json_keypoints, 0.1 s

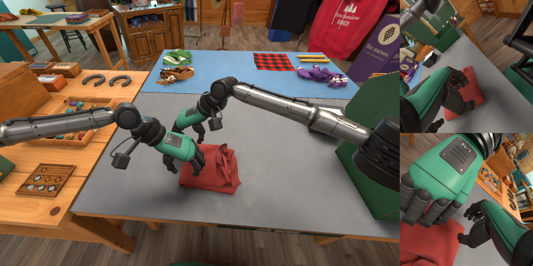R 494 80 82, 3 -4 -100, 1 100 -4, 44, tips 15 18 124, 21 77 125, 4 77 125, -13 78 122, -28 80 109. L 378 81 82, 0 -4 -100, 0 100 -4, 44, tips 15 -18 124, 21 -77 125, 4 -77 126, -13 -78 122, -27 -80 109. Base. Head 6 40. Camera 134 8 506, 68 7 -73, 10 -100 -1
{"right": {"points": [490.2, 85.1, 201.5, 493.8, 48.2, 83.0, 494.8, 112.4, 80.4], "thumb": [15.4, 17.7, 123.9], "index": [20.9, 77.1, 125.3], "middle": [4.1, 76.7, 125.0], "ring": [-12.5, 78.1, 121.6], "little": [-27.8, 80.2, 109.3]}, "left": {"points": [378.2, 86.0, 201.5, 378.3, 112.7, 80.2, 378.2, 48.5, 83.0], "thumb": [15.2, -17.8, 123.9], "index": [21.0, -76.9, 125.2], "middle": [3.9, -77.2, 125.7], "ring": [-12.7, -77.8, 121.9], "little": [-27.5, -79.8, 109.3]}, "base": [0.0, 0.0, 0.000], "head": [0.097, 0.701]}

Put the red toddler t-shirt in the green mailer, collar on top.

{"right": {"points": [489.5, 86.9, 176.8, 493.0, 47.4, 58.8, 493.7, 113.4, 55.2], "thumb": [15.4, 16.1, 123.9], "index": [20.8, 77.7, 125.3], "middle": [4.1, 76.9, 125.0], "ring": [-12.6, 78.2, 121.5], "little": [-27.8, 80.0, 109.3]}, "left": {"points": [377.5, 88.5, 176.1, 378.0, 113.8, 54.2, 377.8, 48.0, 58.4], "thumb": [15.3, -16.5, 124.0], "index": [20.9, -77.5, 125.2], "middle": [3.9, -77.4, 125.9], "ring": [-12.8, -77.6, 121.9], "little": [-27.4, -79.7, 109.4]}, "base": [0.0, 0.1, 0.000]}
